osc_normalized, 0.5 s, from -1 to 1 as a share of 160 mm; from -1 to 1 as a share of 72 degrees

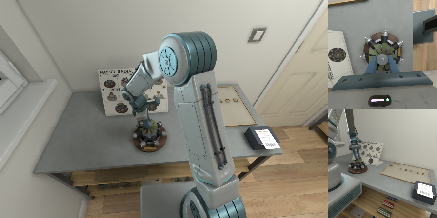R 471 186 145, -1 -21 -98, -100 4 0, 32. Base. Head -5 48. Camera 2 143 766, 67 -6 -74, -9 -100 0

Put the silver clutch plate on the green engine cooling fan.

[0.002, 0.000, -0.031, 0.000, 0.000, 0.000, 0.56, 0.000, 0.000, 0.000, 0.000, 0.000]
